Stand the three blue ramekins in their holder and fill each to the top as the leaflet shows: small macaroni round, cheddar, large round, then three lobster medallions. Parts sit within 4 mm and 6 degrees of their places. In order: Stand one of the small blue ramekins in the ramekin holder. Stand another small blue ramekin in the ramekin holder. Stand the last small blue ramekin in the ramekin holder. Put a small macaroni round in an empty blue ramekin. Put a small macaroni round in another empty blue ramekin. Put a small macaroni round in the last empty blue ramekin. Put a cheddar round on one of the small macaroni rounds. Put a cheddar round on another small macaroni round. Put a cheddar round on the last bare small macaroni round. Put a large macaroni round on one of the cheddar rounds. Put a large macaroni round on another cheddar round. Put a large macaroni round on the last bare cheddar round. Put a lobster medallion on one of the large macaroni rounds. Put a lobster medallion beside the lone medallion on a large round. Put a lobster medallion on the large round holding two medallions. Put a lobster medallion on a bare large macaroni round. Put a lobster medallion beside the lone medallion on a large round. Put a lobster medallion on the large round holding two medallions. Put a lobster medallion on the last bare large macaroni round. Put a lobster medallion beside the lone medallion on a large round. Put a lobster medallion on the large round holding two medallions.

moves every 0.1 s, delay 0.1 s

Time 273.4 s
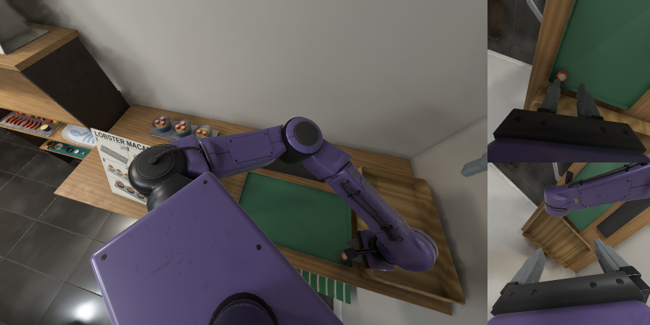C561 R604565272500600500434500575094e591517190 L589656256500600500506500600034e529577311 E549560

L470483547500497501500e471482547
L470487547500497501500e470484542
L470490545500497501500e468490539
L474492540501497501500e469490533
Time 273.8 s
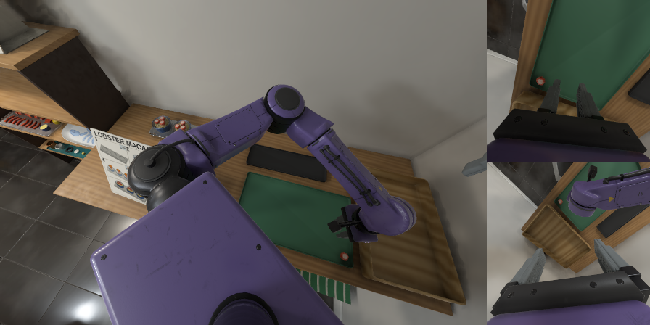C561 R604564272500600500434500575094e591517190 L578648272501600499502501600034e519570328 E549560

L477494534e473493526
L483496527501498501500e478493519
L488497519500498501500e483497514
L493498510
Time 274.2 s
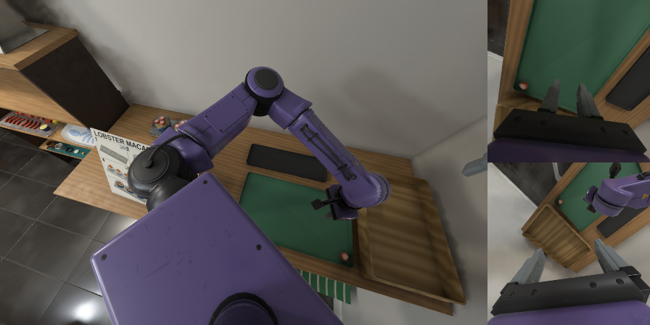C561 R604564272500600500434500575094e591517190 L569645286501600500499500600034e507567340 E549560

L497499504
hold
hold
L500500500
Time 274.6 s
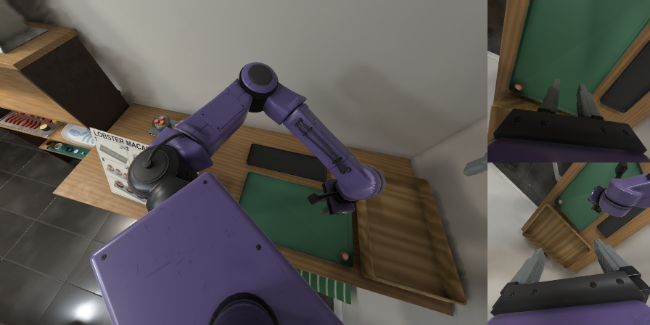C561 R604564272500600500434500575094e590517190 L568645288500600500498500600034e506566340 E549560

B499500499
B490500491
B476500478
B465501473
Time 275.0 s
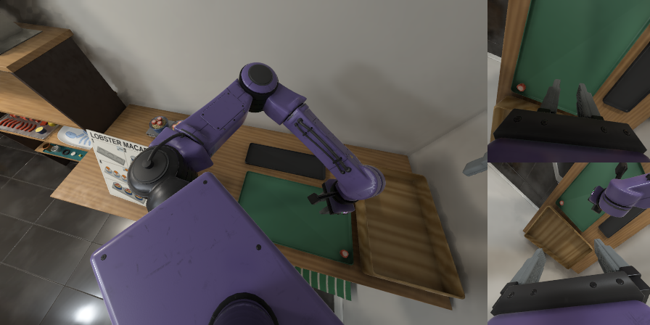C561 R604564272500600499434500575094e589517187 L567646287500600499498501600034e505566338 E549560

B464500477
R495497495 B474500486
hold
R505504511
